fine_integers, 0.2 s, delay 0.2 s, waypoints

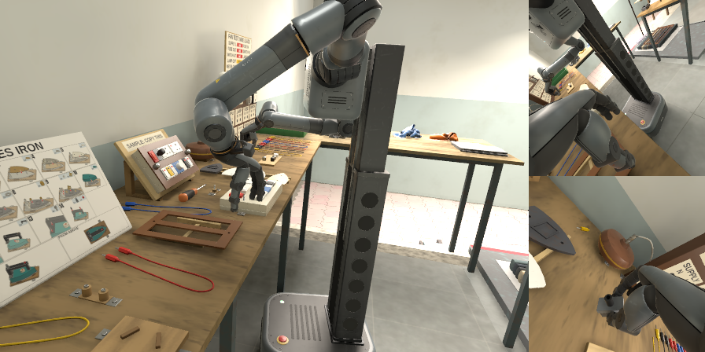R 351 -405 88, -5 -21 -98, 92 -39 4, 7, tips 17 30 123, 25 62 125, 6 45 63, -14 42 56. L 290 472 158, 0 0 -100, 50 87 0, 72, tips 17 -2 124, 28 -91 125, 6 -91 125, -13 -41 66. Base. Camera 233 1246 463, 2 -95 -30, -100 -4 6
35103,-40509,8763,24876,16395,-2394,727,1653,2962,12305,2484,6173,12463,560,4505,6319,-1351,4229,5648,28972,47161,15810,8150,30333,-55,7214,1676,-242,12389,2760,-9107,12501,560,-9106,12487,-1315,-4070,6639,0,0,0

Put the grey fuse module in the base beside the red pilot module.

34509,-40356,8736,28163,18662,3793,0,1909,4751,11751,2332,4400,11764,560,4516,6321,-1324,4086,5768,29003,47229,15781,8152,30335,-40,7254,1684,-214,12423,2720,-9128,12498,560,-9123,12488,-1335,-4068,6649,-1,0,4
